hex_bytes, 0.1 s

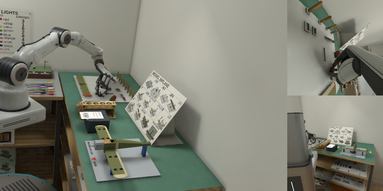R -167 764 1801, -21 82 -54, 88 -8 -47, 11, tips 22 43 177, 26 89 178, 6 62 106, -14 57 94, -30 56 85. Base. Camera 793, 6 38 92, 99 -16 0

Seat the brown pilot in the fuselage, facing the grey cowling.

800800800800800800F4E80081A8007F57E4800800800800800800800800800800800800800
